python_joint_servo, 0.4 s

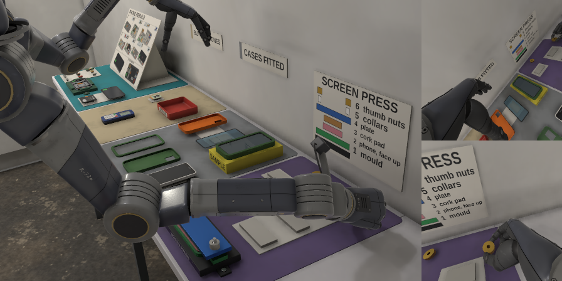R joints 11 34 19 53 35 -48 -1, 679 -288 46, 34 61 -71, 87 -49 0, 13, tips 16 28 124, 15 66 125, 7 44 63, -10 41 57, -21 41 52. L joints 45 67 -45 92 56 -95 6, 555 251 312, 0 -1 -100, -95 31 0, 96, tips 15 12 123, 21 -106 124, 4 -106 125, -13 -107 122, -28 -104 102. Torso joints 664. Base. Camera 107 -877 610, 36 82 -44, 89 -44 -9
right.servo_j([0.189, 0.601, 0.340, 0.928, 0.606, -0.842, -0.020])
right.gripper.move(0.013)
right.move_thumb(0.016, 0.028, 0.124)
right.move_index(0.015, 0.066, 0.125)
right.move_middle(0.007, 0.044, 0.063)
right.move_ring(-0.010, 0.041, 0.057)
right.move_little(-0.021, 0.041, 0.052)
left.servo_j([0.789, 1.169, -0.779, 1.611, 0.980, -1.657, 0.103])
left.gripper.move(0.096)
left.move_thumb(0.015, 0.012, 0.123)
left.move_index(0.021, -0.106, 0.124)
left.move_middle(0.004, -0.106, 0.125)
left.move_ring(-0.013, -0.107, 0.122)
left.move_little(-0.028, -0.104, 0.102)
torso.move(0.664)
base.move(0.000, 0.000, 0.000)

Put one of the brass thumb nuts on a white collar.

right.servo_j([0.253, 0.408, 0.338, 1.248, 0.745, -1.177, -0.161])
right.gripper.move(0.000)
right.move_thumb(0.017, 0.044, 0.119)
right.move_index(0.017, 0.051, 0.121)
right.move_middle(0.007, 0.045, 0.063)
right.move_ring(-0.010, 0.044, 0.056)
right.move_little(-0.021, 0.042, 0.051)
left.servo_j([0.788, 1.168, -0.779, 1.609, 0.979, -1.656, 0.102])
